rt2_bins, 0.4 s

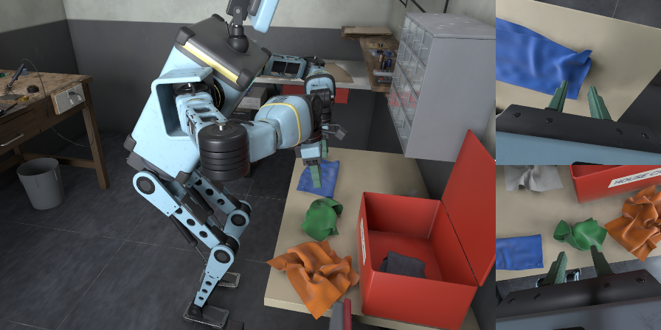R 428 -260 147, 24 1 -97, 3 -100 0, 45. L 444 117 43, 18 -7 -98, 4 100 -6, 38. Base. Camera 430 -1146 672, -19 85 -49, 97 22 0

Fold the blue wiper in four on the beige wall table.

0 128 128 128 128 128 128 151 128 125 106 128 128 128 168 128 128 128
